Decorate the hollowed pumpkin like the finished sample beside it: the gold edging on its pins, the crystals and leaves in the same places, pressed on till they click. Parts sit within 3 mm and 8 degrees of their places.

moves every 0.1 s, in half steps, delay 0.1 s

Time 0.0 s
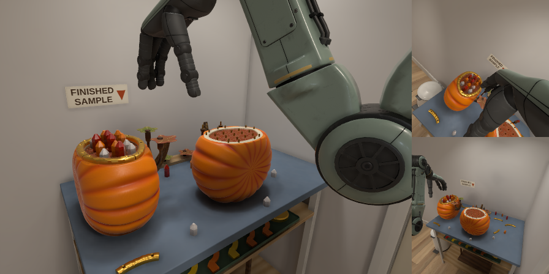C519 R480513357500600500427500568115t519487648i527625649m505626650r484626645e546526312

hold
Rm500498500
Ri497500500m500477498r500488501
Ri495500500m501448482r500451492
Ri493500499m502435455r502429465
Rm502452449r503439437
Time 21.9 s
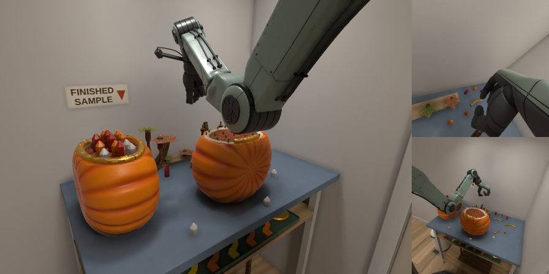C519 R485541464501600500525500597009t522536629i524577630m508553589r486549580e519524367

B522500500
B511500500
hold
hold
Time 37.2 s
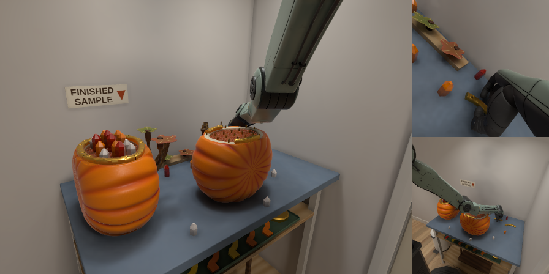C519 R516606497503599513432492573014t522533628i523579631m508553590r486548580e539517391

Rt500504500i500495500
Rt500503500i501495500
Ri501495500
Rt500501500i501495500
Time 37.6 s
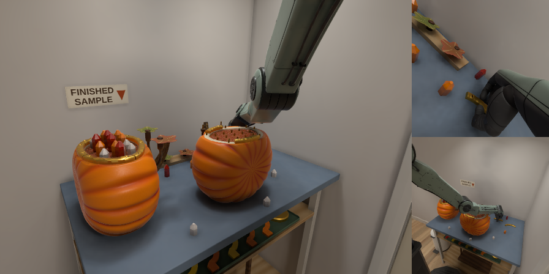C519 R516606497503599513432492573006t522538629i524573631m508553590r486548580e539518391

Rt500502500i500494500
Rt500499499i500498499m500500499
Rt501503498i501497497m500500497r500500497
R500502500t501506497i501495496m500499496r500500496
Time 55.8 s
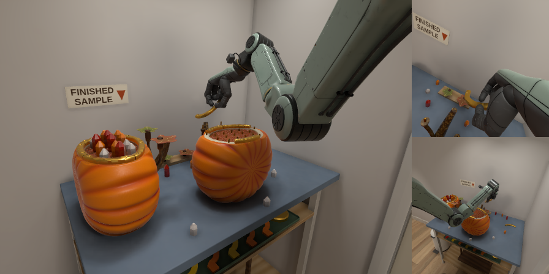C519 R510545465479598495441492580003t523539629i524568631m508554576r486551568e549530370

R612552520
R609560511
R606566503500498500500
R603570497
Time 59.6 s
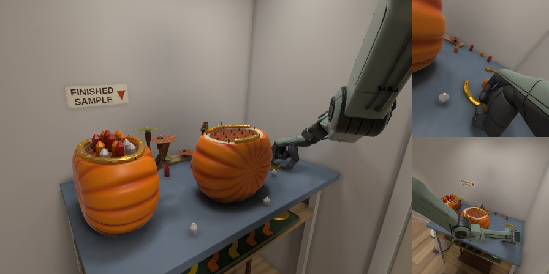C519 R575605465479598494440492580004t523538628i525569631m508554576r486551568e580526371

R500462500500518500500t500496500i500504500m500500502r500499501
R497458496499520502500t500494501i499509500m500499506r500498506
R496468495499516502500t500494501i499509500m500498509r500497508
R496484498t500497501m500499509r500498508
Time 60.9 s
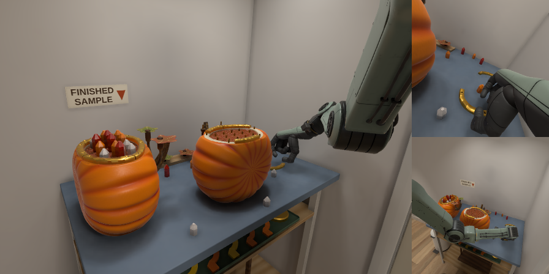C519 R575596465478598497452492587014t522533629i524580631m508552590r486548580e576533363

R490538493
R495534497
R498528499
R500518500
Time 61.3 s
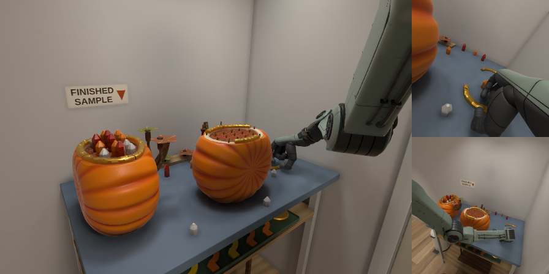C519 R573604464478597497454492588014t522533629i524580631m508552590r486548580e575534362

R500508500
hold
hold
Rt500501501i500498500
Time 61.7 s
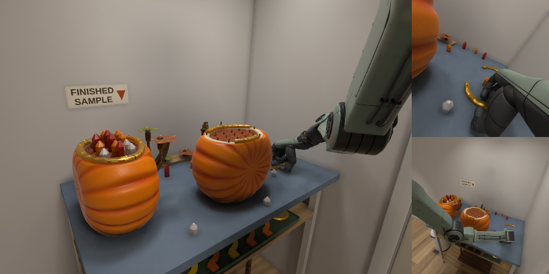C519 R573606464478598497454492588014t522533628i524580631m508552590r486548580e575533362

Rt500504501i500494500
hold
Ri500494499
Rt500502500i501494500
Ri501495500
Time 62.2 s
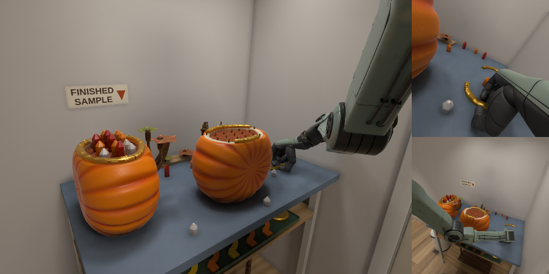C519 R573606464478598497454492589007t523537629i524574631m508552590r486548580e575533362

Rt500502500i501495500
Rt500498500i500499499
Rt500501499i500497498m500500499r500500499
Rt500504498i501495497m500499496r500500496
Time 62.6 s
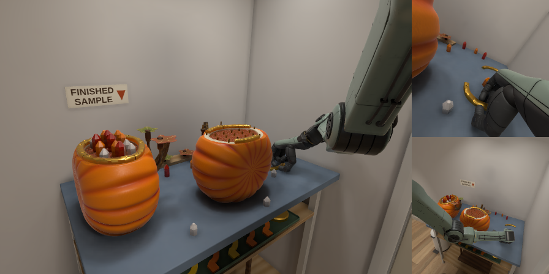C519 R573606464478598497454492588004t523538628i525570631m508552590r486548580e575533362

Rt500506498i501494497
Rm500500496r500500496
Rt501507498i501493497m500500496r500500497
Rm500500496r500500497
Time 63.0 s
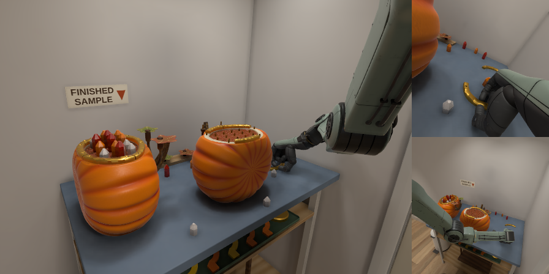C519 R573606464478598497454492588003t522538627i525569630m508551586r486548576e575533362

Rm500500496r500501497
R500496500m500500496r500501497
R496472498500504500500
R492442494500508500500t501505499i501495498m500500496r500501497
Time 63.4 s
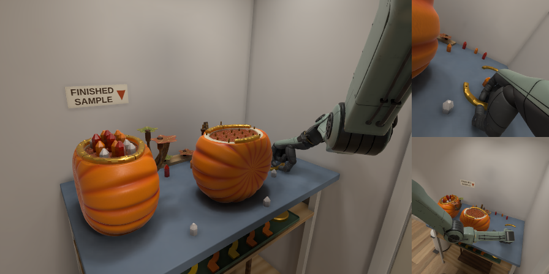C519 R573606464478598497454492588003t523538628i524569630m508552581r486549572e575534362

R484430487500512500500t501504499i501496499m500501497r500501497
R475428483500516500500t501505498i501495498
R471430483500518500500t500506498i501494497m500502499r500501498
R466428478499522502500t500507497i501493496r500501499
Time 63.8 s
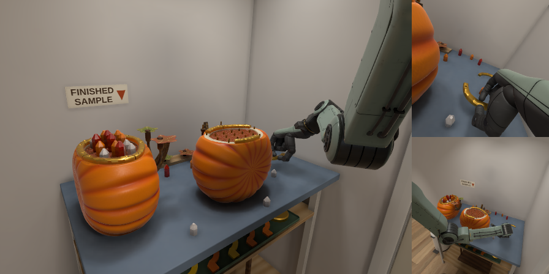C519 R570592461478598499462492592003t523538628i525569631m508553577r486550569e571539354

R461424475499524502500m500501499
R460422473500526500500t501507497
R455416470500530500500
R448410466499534502500
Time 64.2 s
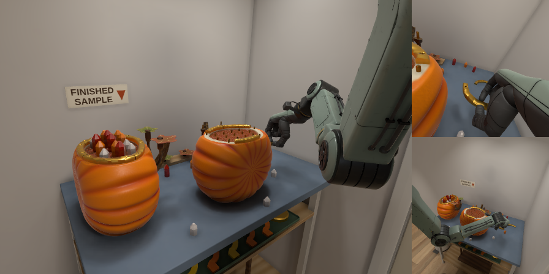C519 R562575456479598504480492598004t522538628i524568631m508554576r486551568e565543344

R442408461497538501500
R435408452497542501500
R428418443500542500500
R426434434500538500500
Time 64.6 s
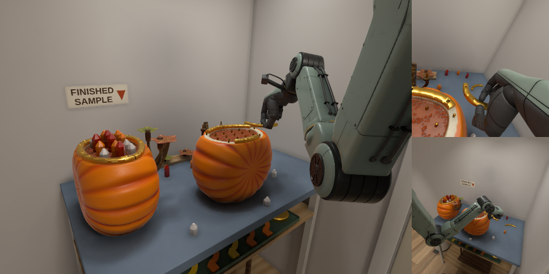C519 R550555447480597510509492599004t522538628i524568631m508554576r486551568e558546337

R428456431497534501500
R430480430497532501500
R432498431497528501500
R432504431498526499500
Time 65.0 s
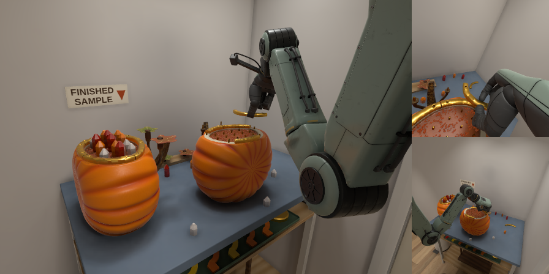C519 R534545432483597516536491593004t522538628i524568631m508554576r486551568e552548330

R432508431498524499500
R434510432497522501500
R437512436496520500500
R443514445496516498500
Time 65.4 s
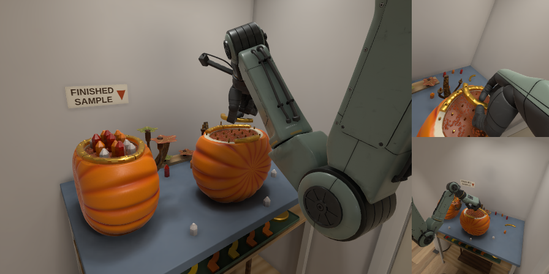C519 R520546417486597519553491584004t522538628i524568631m508554576r486551568e549549322

R450512454498508499500
R460510464497502501500
R474508473
R483506485t502506498i501494497
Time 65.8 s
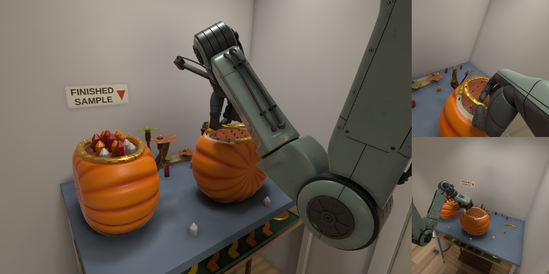C519 R510548407488597519560491579004t522538628i524568631m508554576r486551568e547549320

R492502494498500499500t502504499i501497498
Rt501503499m500500501r500500501
Rm500500502
Ri500497499r500500502
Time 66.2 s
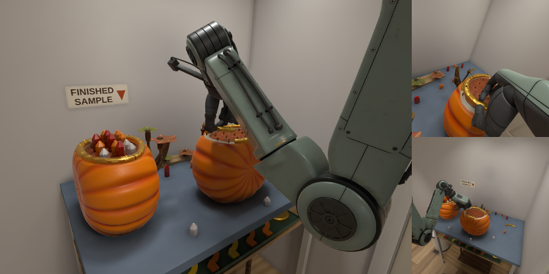C519 R507548404488598519560492579004t523538628i525569631m508554576r486551568e547549319

Rm500499502
hold
hold
R501512498500498500500
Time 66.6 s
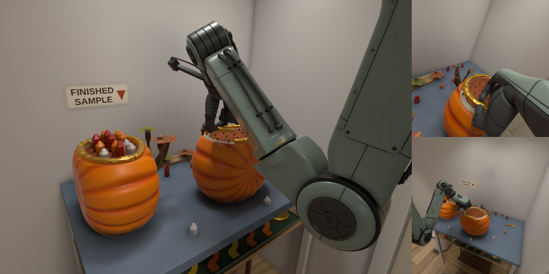C519 R507548404488598518560492579004t523538628i524569631m508553578r486551570e547549319

R502520496500494500500
R502518496
R500512500
R500508500
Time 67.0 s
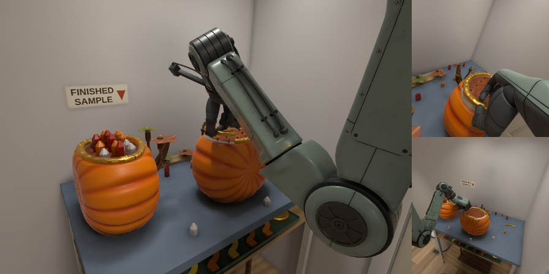C519 R508551404488598518558492581004t523538628i524569631m508553578r486551570e549549317

hold
hold
hold
hold
R497502501502502501500
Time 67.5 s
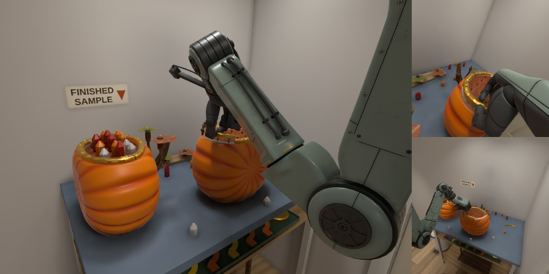C519 R508552404488598518558492581004t523538628i524569631m508553578r486551570e550549317

hold
R499506502
R500508500
R500510500
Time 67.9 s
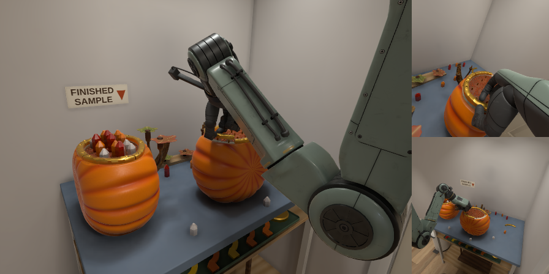C519 R507554404488597519559492580004t523538628i524569631m508553578r486551570e550549316

R500510500
R500510500
R500508500
hold
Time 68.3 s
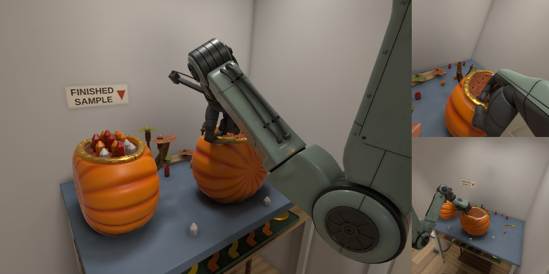C519 R507556404488597519559492580004t523538628i524569631m508553578r486551570e551550315

hold
hold
Rt500501500i500498499
Rt500499500i500499500
Ri500501500
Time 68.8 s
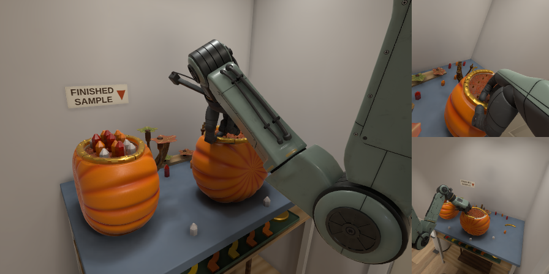C519 R507556404488597519559492580004t523538628i524569631m508553578r486551570e551550315

hold
Rt500499500i500502500
R500502500t500498500
Rt500495500i499504500
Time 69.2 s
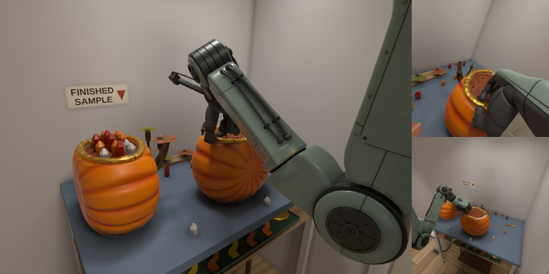C519 R507556404488597519559492580006t523537628i524571631m508553578r486551570e551550315

R500500500t500497500i499505499m500500503r500499502
Rt500499500m500499507r500498505
Rt500503500m500500507r500498507
R503486504m500500507r500499506
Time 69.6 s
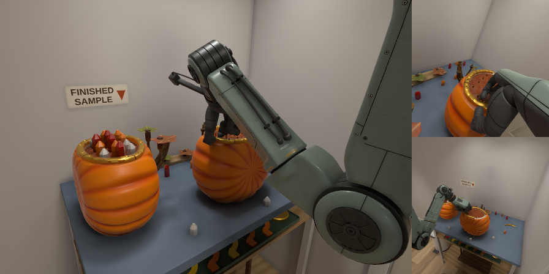C519 R507556404488597519559492580012t522533629i523576631m508552583r486550573e551550315

R507460508r500499505
R517454527499492497500m500500503
R534472556497478496500
R546488576498468495500r500500501
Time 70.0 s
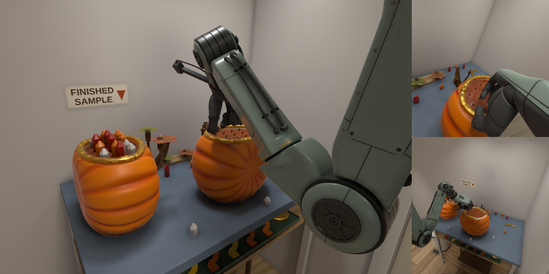C519 R510549409488598518555492583009t522536628i523576631m508552588r486548579e548549319

R552494579498464495500m499500501
R551498576498462495500
R550500578499458493500
R551500580500454491500
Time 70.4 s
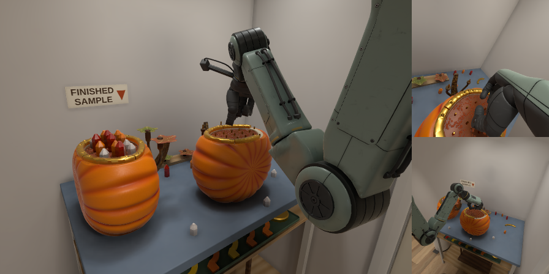C519 R521548425488599511529492595009t522536628i523576631m508552589r486548580e549548326

R555500585500450491500
R559502591501448489500
R560502597503446490500
R561504599503446490500
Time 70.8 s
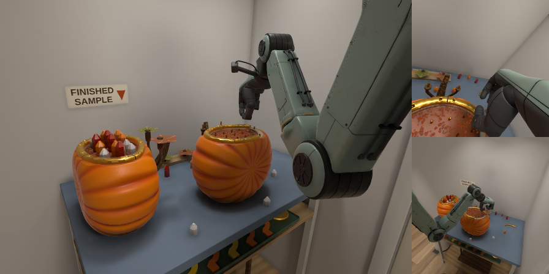C519 R533548445492599507490493599009t522536628i523576631m507552589r486548580e552545340

R564506598505448491500
R559510589505458494500
R551514576505472496500
R537516560502484496500
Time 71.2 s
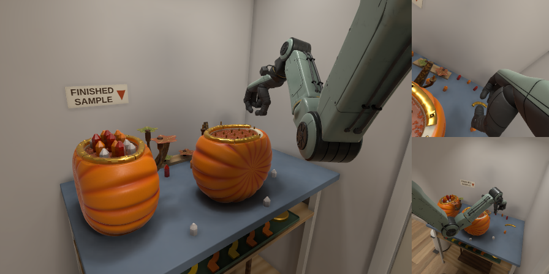C519 R545550463495600506458492591009t522536628i523576631m507552589r486548580e559537359

R527516543
R515512523
hold
hold
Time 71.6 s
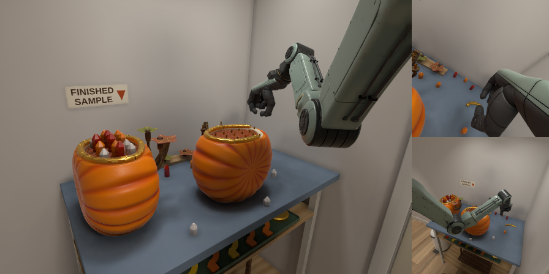C519 R552553473496600506452493587009t522536628i523576631m507552589r486548580e563532367

hold
hold
hold
B503500500
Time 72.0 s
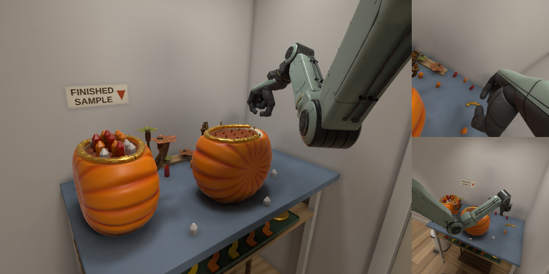C519 R551553473496600507452492587009t522536628i523576631m507552589r486548580e563532367

B513500500
B528500500
R495504506500500500500 B539500501
B543500501
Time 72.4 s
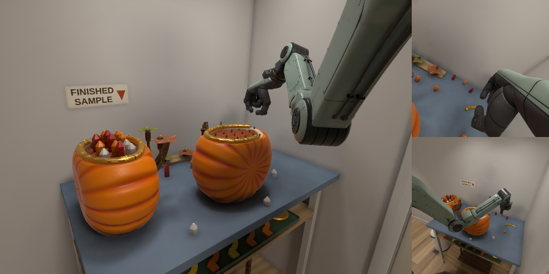C519 R546552478496600507452491587009t522536628i523576631m507552589r486548580e559533371

B539500501
B530500500
R506494492 B515500500
hold
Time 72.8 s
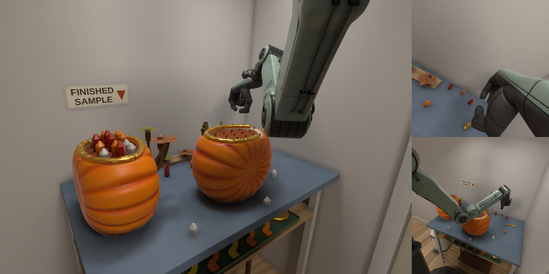C519 R534553489496600507452492587009t522536628i523576631m507552589r486548580e546532382

hold
hold
hold
hold
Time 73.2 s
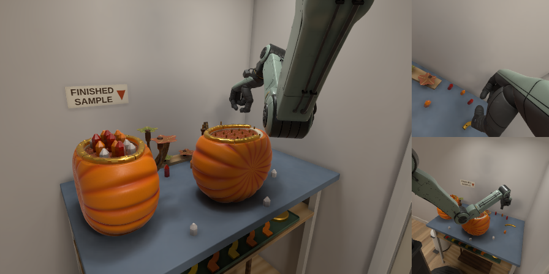C519 R534553488496600507452492587009t522536628i523576631m507552589r486548580e546533382

hold
hold
R515504519500490500500
R526510541500478500500
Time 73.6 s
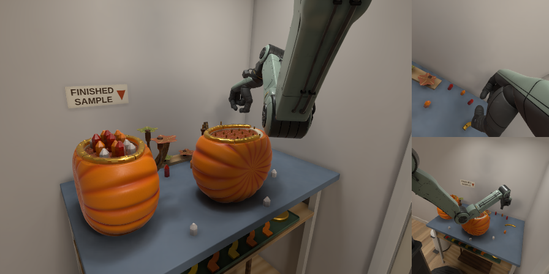C519 R534553489496600507452492587009t522536628i523576631m507552589r486548580e546533382

R530512550500470500500
R533510549500468500500
R530506543500468500500
R526504536502472501500
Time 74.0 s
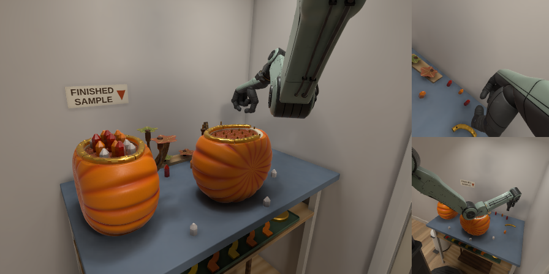C519 R541556500495600505433492574009t523536628i523576631m507552589r486548580e551523394

R521506533502476501500
R521508533500480500500
R519508533500484500500
R517506527502488501500
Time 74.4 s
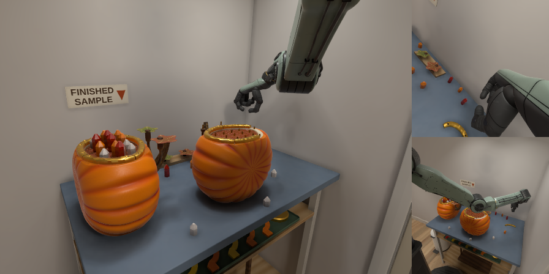C519 R546557507493600504421492560009t523536628i523576631m507552589r486548580e557509406

R510504514
hold
R498498499501500498500
hold
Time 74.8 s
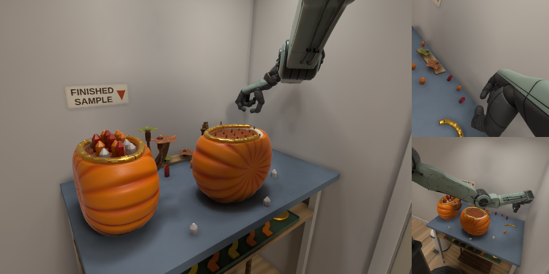C519 R548558510493600505418491557009t523536628i523576631m507552589r486548580e559501411

R500502500
R500510500e500508500
R500518500e500520500
R500530500e500534500
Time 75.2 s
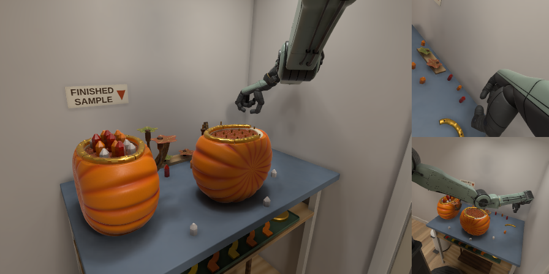C519 R547559510493600505418492557009t523536628i523576631m507552589r486548580e559501411

R500542500e500540500
R500552500e500540500
R500550500e500538500
R500540500e500538500
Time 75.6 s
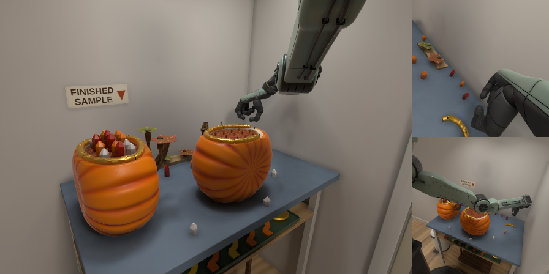C519 R547568510493600505418492557009t523536628i523576631m507552589r486548580e559509411

R500534500e500540500
R501536498e500542500
R501540498e500540500
R500538500e500538500
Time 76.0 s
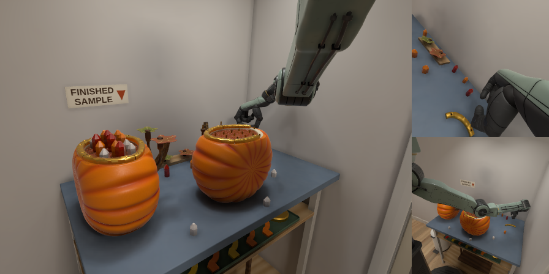C519 R548578510493600505418492557009t523536628i523576631m507552589r486548580e559518411

R500536500e500538500
R498536499e500538500
R498536499e500538500
R500538500e500538500
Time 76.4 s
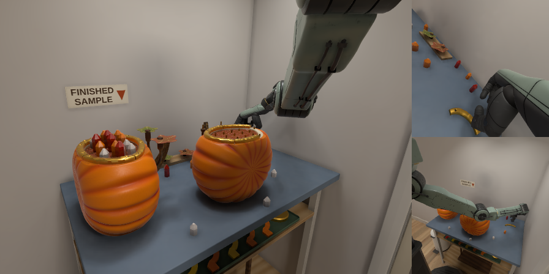C519 R547586510493600505418492557009t523536628i523576631m507552589r486548580e559527411

R500538500e502538501
R500538500e500538500
R500530500e500538500
R500518500e500534500
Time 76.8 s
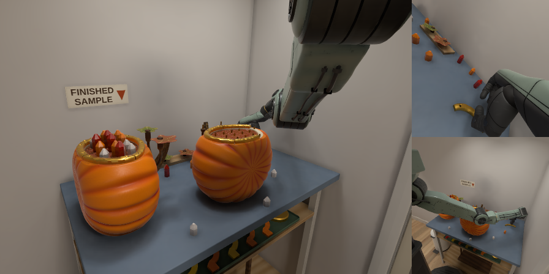C519 R548595510493600505418492557009t523536628i523576631m507552589r486548580e559535411

hold
hold
hold
hold
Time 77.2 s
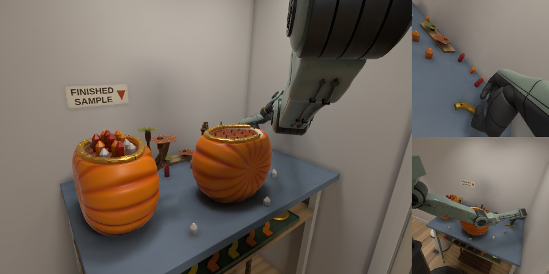C519 R548596510493600505418492557009t523536628i523576631m507552589r486548580e559539411

hold
R499520497t500497500i500503500
R499536497
R501540498
R500532500500500500500
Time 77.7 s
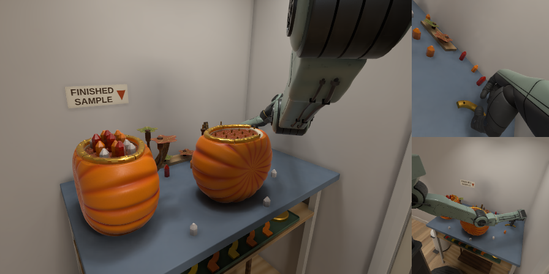C519 R547600510493600505418492557012t522534628i523578631m507552589r486548580e559539411

R500526500
R500516500
R500508500
hold
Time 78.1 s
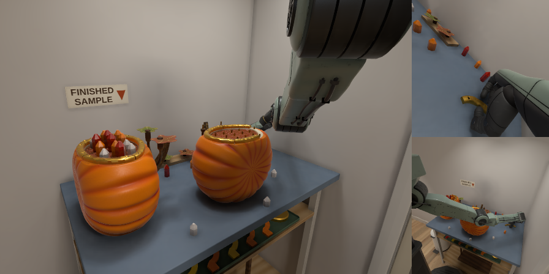C519 R548605510493600504418492557013t522533628i523579631m507552589r486548580e560538412

hold
Rt500501501i500498500
Rt499505500i500495500
hold
Rt500504500i501495500
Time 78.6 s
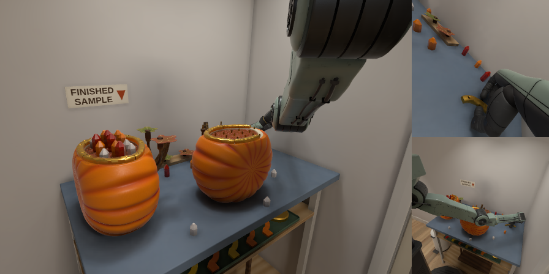C519 R548606510493600505418492557010t522536629i523577631m507552589r486548580e560537412

Ri500495500
Ri500495500
Rt500501500i500495500
Rt500498500i500499499
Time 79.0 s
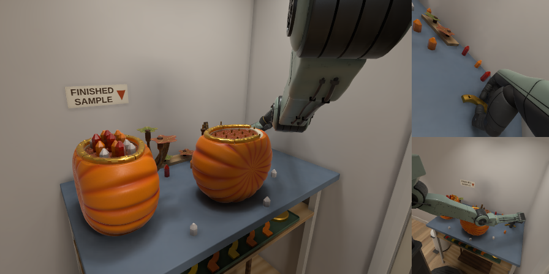C519 R548606510493600505418492557004t522539628i524572631m507552589r486548580e560537412

Rt500501499i500497498m500500499r500500499
Rt501504498i501495497m501500496r500500496
Rt501506497i501494497
Rm500500496r500500496
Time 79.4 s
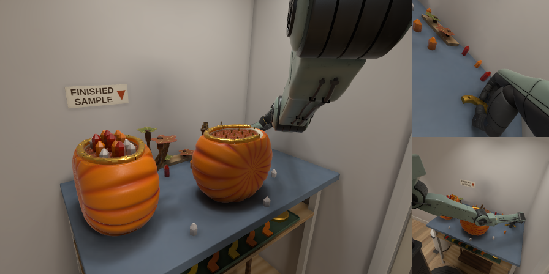C519 R548606510493600504418492557004t522538628i524570630m508552588r486548578e560537412

Rt501507498i501493498m500500496r500500497
Rm500500496r500500497
Rm500500496r500501497
Rm500500496r500501497
